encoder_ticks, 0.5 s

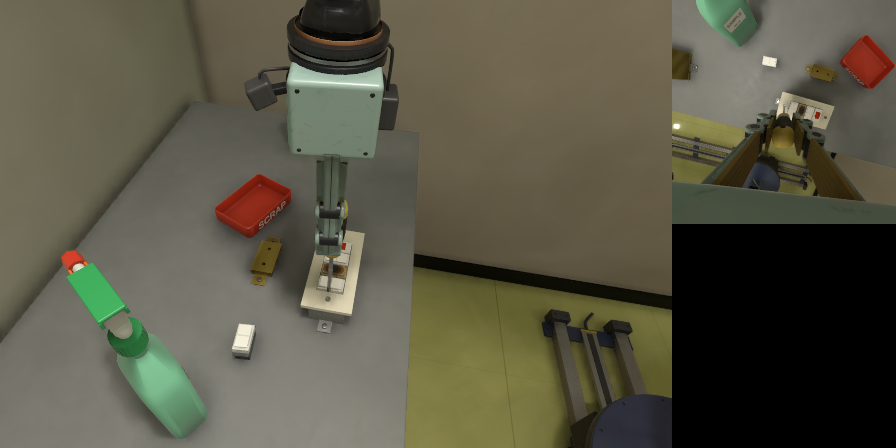R joints 3 53 79 1 49 169, 951 -39 233, -1 1 -100, 13 -99 -1, 31. Torso joints 205. Base. Camera 903 312 631, 8 -67 -74, -98 -17 5
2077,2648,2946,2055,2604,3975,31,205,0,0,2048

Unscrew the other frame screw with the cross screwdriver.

2075,2664,2949,2047,2586,3920,0,205,0,0,2048
